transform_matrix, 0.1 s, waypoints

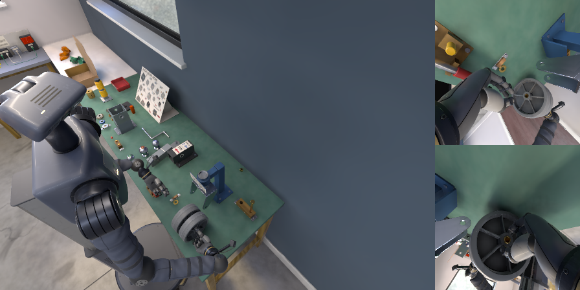R 321 -207 84, -15 98 11, -1 11 -99, 14, tips 14 29 124, 14 71 125, 7 45 62, -10 43 56, -22 42 51. L 259 45 114, 17 -99 0, -26 -5 97, 3, tips 15 -38 125, 24 -56 125, 6 -56 125, -10 -40 66, -21 -39 60. Base. Camera 235 -603 1178, 32 57 -76, 86 -50 -2
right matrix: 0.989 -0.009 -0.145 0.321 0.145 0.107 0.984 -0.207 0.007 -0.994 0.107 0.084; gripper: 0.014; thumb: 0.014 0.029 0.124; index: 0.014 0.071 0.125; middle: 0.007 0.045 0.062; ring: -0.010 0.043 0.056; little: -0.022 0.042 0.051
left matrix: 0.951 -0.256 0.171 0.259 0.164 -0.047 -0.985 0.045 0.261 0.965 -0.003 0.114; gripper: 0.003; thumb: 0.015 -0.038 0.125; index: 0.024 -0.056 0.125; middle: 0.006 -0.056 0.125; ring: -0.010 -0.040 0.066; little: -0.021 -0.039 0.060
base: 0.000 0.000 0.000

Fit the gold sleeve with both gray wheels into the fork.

right matrix: 0.990 -0.016 -0.142 0.308 0.143 0.096 0.985 -0.155 -0.002 -0.995 0.098 0.084; gripper: 0.001; thumb: 0.019 0.065 0.106; index: 0.024 0.024 0.101; ring: -0.010 0.044 0.055; little: -0.021 0.041 0.051
left matrix: 0.951 -0.257 0.171 0.259 0.165 -0.046 -0.985 0.046 0.261 0.965 -0.002 0.114; gripper: 0.004; thumb: 0.015 -0.037 0.125; index: 0.023 -0.056 0.125
